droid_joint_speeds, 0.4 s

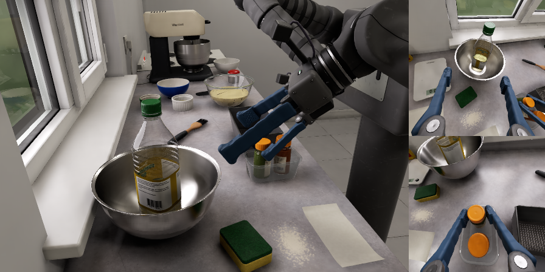R joints 115 -4 -114 131 -159 100 101, 409 82 87, 72 15 -68, 21 -98 0, 42. L joints 50 74 -26 129 -127 84 1, 528 297 241, 69 -32 -65, -42 -91 0, 124. Camera 649 771 474, -12 -89 -43, -99 15 -3

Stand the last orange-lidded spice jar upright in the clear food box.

[0.03, 0.00, 0.02, 0.01, 0.04, -0.01, 0.00, 0.47, 0.00, 0.00, 0.00, 0.00, 0.00, 0.00, 0.00, 0.00]
